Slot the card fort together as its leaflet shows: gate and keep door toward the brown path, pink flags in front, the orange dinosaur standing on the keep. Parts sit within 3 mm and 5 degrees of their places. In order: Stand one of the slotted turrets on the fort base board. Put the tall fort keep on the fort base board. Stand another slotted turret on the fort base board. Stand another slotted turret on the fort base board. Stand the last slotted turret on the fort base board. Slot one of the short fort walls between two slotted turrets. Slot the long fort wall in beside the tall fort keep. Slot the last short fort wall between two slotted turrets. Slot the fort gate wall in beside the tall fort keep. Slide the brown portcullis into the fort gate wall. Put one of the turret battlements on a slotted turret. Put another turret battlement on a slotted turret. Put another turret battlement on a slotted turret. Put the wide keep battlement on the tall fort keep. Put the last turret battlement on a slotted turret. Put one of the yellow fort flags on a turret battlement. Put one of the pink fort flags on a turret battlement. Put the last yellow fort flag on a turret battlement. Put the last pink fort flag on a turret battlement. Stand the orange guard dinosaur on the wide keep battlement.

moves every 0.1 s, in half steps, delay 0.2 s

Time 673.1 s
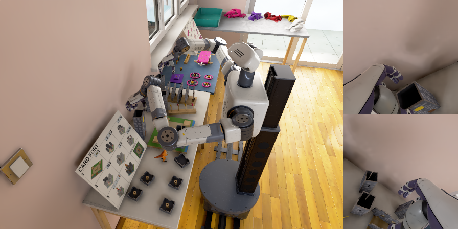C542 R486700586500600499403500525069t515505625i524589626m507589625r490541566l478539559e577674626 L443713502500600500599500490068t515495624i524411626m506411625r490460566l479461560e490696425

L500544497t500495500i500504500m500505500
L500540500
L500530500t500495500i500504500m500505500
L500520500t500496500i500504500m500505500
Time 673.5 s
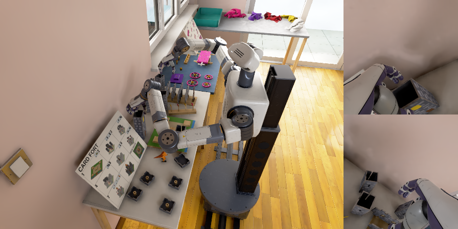C542 R486700586500600499403500525069t515505625i524589626m507589625r490541566l478539559e577674626 L443720501500600500599500490064t515493624i524414626m506414625r490460566l479461560e491701423

L500512500t500496500i500504500m500505500
Lt500496500i500505500m500505500
L500502500t500496500i500505500m500505500
Lt500501500i500505500m501500500
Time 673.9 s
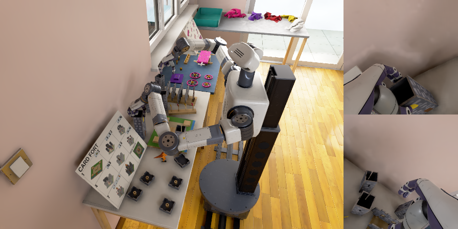C542 R486700586500600499403500525069t515505625i524589626m507589625r490541566l478539559e577674626 L443724501500600500599500490053t515488624i524419626m506420625r490460566l479461560e491702423

L500502500t500499500i500501500m500501500
Lt500494499i500501499m500502499r500500499l500500499
Lt500489499i500503499m500505499r500500497l500500497
hold
Li499505500m500506499r500500497l501500497
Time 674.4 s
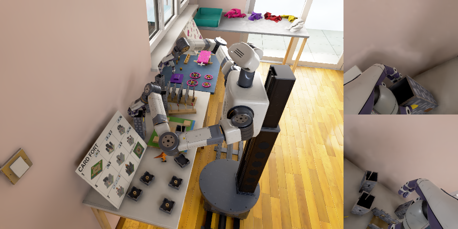C542 R486700586500600499403500525069t515505625i524589626m507589625r490541566l478539559e577674626 L443724501500600500599500490050t515487624i524421625m506421625r490460565l479461558e491702423

Lr500500497
Lr500500497l500500498
Lr500500497l500500498
L500490500
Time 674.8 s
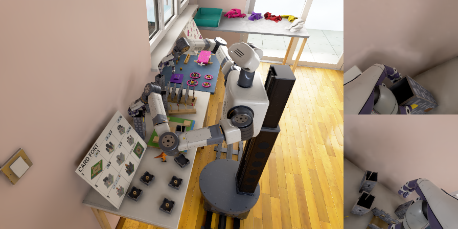C542 R486700586500600499403500525069t515505625i524589626m507589625r490541566l478539559e577674626 L443724501500600500599500490049t515486624i523422625m506422625r491460561l479460555e491702423

L503470500t501491499r500500497l500499498
L517450501500502500500
L541442502500504500500
L568446503500506500500m500505499r499499498l500499498e496474493
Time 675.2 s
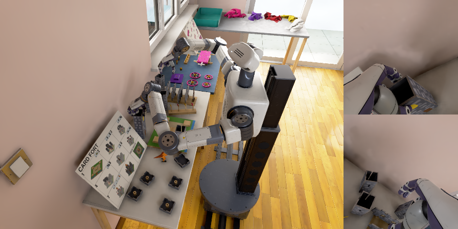C542 R486700586500600499403500525069t515505625i524589626m507589625r490541566l478539559e577674626 L444719501500600500599500489049t515487624i523422625m506422625r491460558l479460553e491700424

L593462505500508500500e498482488
L609474505500510500500e497466481
L619482507499512498500t500491499r500498499e496446477
L616482504499512498500e496428477
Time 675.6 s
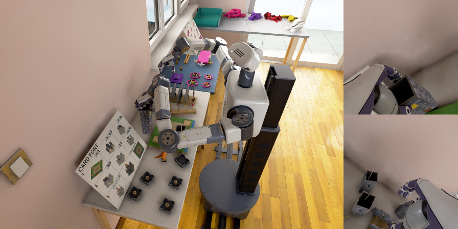C542 R486700586500600499403500525069t515505625i524589626m507589625r490541566l478539559e577674626 L460711502499600500599501484049t515487624i523422625m506422625r490459556l478459551e490696421

Re499494498 L617482505499512498500e501418486
L612490505499510498500e502414496
L605504506500508497500e505412496
L582524504500506497500e507426499
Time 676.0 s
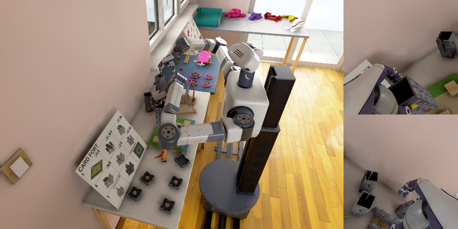C542 R486700586500600499403500525069t515505625i524589626m507589625r490541566l478539559e577673626 L483708503499600500597501477049t515487624i523422625m506422625r490457556l478459551e490680418

L547534502e504460499
L516532500e502490499
L503520500500502497500
hold
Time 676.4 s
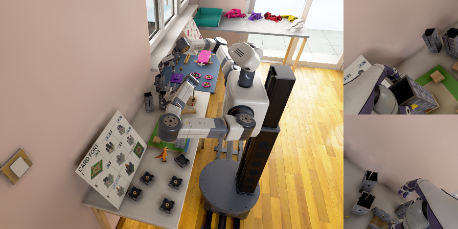C542 R486700586500600499403500525069t515505625i524589626m507589625r490541566l478539559e577673626 L494713504499600500597500474049t515487624i523422625m506422625r490457556l478459551e491671418

hold
hold
hold
L497504500
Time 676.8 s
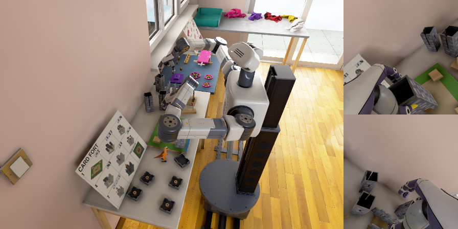C542 R486700586500600499403500525069t515505625i524589626m507589625r490541566l478539559e577673626 L494714504500600500596500473049t515487624i523422625m506422625r490457556l478459551e491672418

L497510500503500500500
L498512501
L500512500
L500512500
L500512500
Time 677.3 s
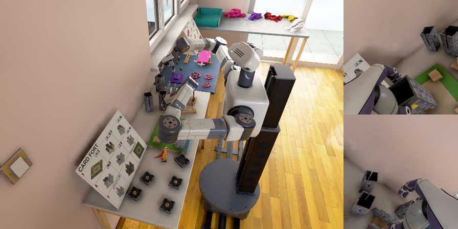C542 R486700586500600499403500525069t515505625i524589626m507589625r490541566l478539559e577673626 L493716504500600501596500473049t515487624i523422625m506422625r490457556l478459551e491673418

L500512500
L500512500
L500512500
L500512500
